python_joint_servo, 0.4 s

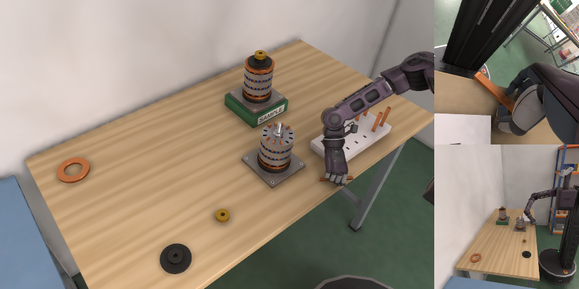R joints 74 25 -115 87 118 -60 -104, 361 -39 -1, 1 0 -100, -87 49 -1, 11, tips 14 23 91, 15 56 91, 5 37 62, -8 34 56, -18 33 50. Torso joints 719. Base. Camera 19 681 891, 56 -42 -72, -60 -80 0
arm.servo_j([1.297, 0.438, -2.003, 1.521, 2.055, -1.052, -1.811])
arm.gripper.move(0.011)
arm.move_thumb(0.014, 0.023, 0.091)
arm.move_index(0.015, 0.056, 0.091)
arm.move_middle(0.005, 0.037, 0.062)
arm.move_ring(-0.008, 0.034, 0.056)
arm.move_little(-0.018, 0.033, 0.050)
torso.move(0.719)
base.move(0.000, 0.000, 0.000)

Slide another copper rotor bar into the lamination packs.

arm.servo_j([1.291, 0.437, -2.001, 1.514, 2.053, -1.054, -1.815])
arm.move_thumb(0.015, 0.023, 0.090)
arm.move_little(-0.018, 0.033, 0.049)
